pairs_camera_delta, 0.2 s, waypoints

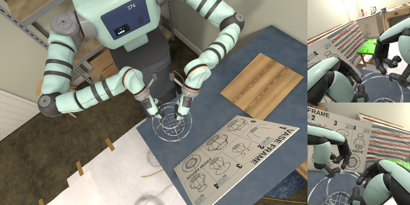R 42 35 655, 60 20 77, 11 94 -33, 1, tips 15 29 90, 15 50 92, 5 36 62. L 90 48 644, -25 38 89, 4 -91 41, 0, tips 14 -30 90, 15 -47 92, 5 -36 62. Base. Camera 1652, -20 -35 -92

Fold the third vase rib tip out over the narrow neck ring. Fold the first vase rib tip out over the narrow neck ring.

R: position x=+2 y=+3 z=+12 rotation rx=+0.0 ry=+0.3 rz=-0.6 grip=-1 thumb thumb_x=+0 thumb_y=+2 thumb_z=+0 index index_x=+1 index_y=-4 index_z=+0 middle middle_x=+0 middle_y=+0 middle_z=+0 | L: position x=+6 y=+5 z=+12 rotation rx=-0.1 ry=+0.0 rz=+0.0 thumb thumb_x=+1 thumb_y=-2 thumb_z=+0 index index_x=+1 index_y=+4 index_z=-1 middle middle_x=+0 middle_y=+0 middle_z=-1 | base forward=+0 left=+0 turn_left=+0.0
